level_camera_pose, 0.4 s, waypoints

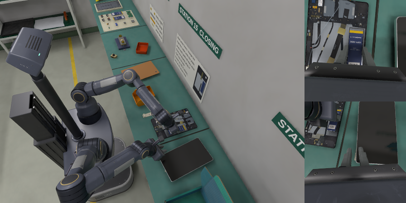R 54 988 419, 52 78 34, 55 0 -83, 18. L 154 1071 594, 44 88 16, 34 0 -94, 37. Base. Camera 1897, 0 80 61, 100 1 0
R514747355552578534555500417018 L538768398544588516534500406037 B500500500

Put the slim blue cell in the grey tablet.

L540768399546587516534500406035
